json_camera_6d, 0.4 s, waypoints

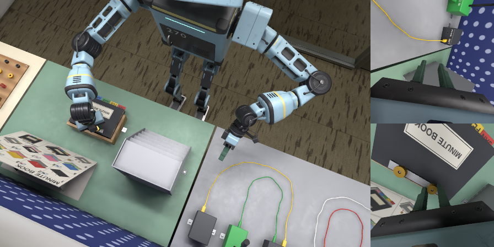R -414 21 1275, -3 33 94, 92 -37 15, 24. L 162 139 1179, -38 81 44, -33 32 -89, 30. Base. Camera 1324, 2 -32 -95
{"right": {"position": [-0.414, 0.021, 1.275], "rotation": [-0.397, -0.871, 0.289, 0.918, -0.367, 0.154], "gripper": 0.024}, "left": {"position": [0.162, 0.139, 1.179], "rotation": [0.861, 0.487, -0.148, -0.333, 0.320, -0.887], "gripper": 0.030}, "base": [0.000, 0.000, 0.000]}

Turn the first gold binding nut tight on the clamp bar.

{"right": {"position": [-0.415, 0.021, 1.275], "rotation": [-0.395, -0.872, 0.288, 0.918, -0.365, 0.153], "gripper": 0.039}, "left": {"position": [0.162, 0.139, 1.179], "rotation": [0.861, 0.487, -0.148, -0.333, 0.320, -0.887], "gripper": 0.030}, "base": [0.000, 0.000, 0.000]}
